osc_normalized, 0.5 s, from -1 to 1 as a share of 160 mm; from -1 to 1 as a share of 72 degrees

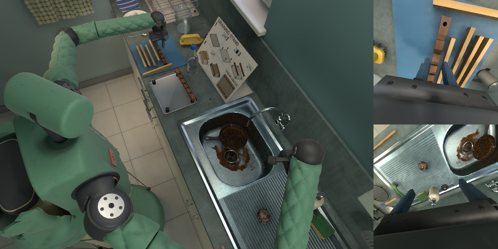R 683 -409 1221, 0 0 -100, 36 93 0, 110. L 694 674 948, 0 0 -100, -99 13 0, 31. Base. Camera 215 -485 2140, 25 42 -87, 86 -50 0

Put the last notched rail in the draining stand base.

[0.001, -0.002, -0.001, 0.000, 0.000, 0.000, -1.00, 0.001, 0.018, -0.006, 0.000, 0.000, 0.000, 0.48, 0.000, 0.000, 0.000]
